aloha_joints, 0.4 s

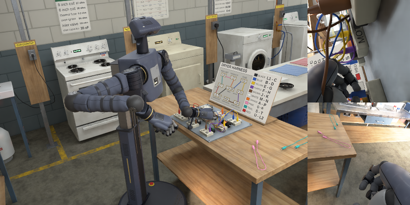R joints 96 121 -93 123 113 -58 -8, 319 -432 272, -5 33 -94, 98 17 1, 13, tips 17 27 106, 17 67 108, 6 44 74, -10 40 66, -22 39 60. L joints 11 31 -64 110 -47 -101 28, 413 247 36, 19 87 -45, -98 18 -8, 0, tips 11 -37 105, 18 -56 109, 7 -45 63, -10 -44 56, -22 -42 51. Torso joints 819. Base. Camera 692 -1434 865, -36 85 -38, 93 35 -8
[0.197, 0.539, -1.125, 1.919, -0.824, -1.768, 0.491, 0.00, 0.011, -0.037, 0.105, 0.018, -0.056, 0.109, 0.007, -0.045, 0.063, -0.010, -0.044, 0.056, -0.022, -0.042, 0.051, 1.672, 2.108, -1.630, 2.141, 1.968, -1.020, -0.136, 0.14, 0.017, 0.027, 0.106, 0.017, 0.067, 0.108, 0.006, 0.044, 0.074, -0.010, 0.040, 0.066, -0.022, 0.039, 0.060, 0.819, 0.000, 0.000, 0.000]

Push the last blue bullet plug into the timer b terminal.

[0.185, 0.542, -1.134, 1.930, -0.827, -1.778, 0.486, 0.00, 0.021, -0.061, 0.089, 0.025, -0.032, 0.090, 0.007, -0.045, 0.063, -0.010, -0.044, 0.056, -0.022, -0.041, 0.051, 1.673, 2.110, -1.627, 2.143, 1.969, -1.023, -0.135, 0.14, 0.016, 0.027, 0.106, 0.018, 0.067, 0.107, 0.006, 0.044, 0.074, -0.010, 0.040, 0.066, -0.021, 0.039, 0.059, 0.818, 0.000, 0.000, 0.000]
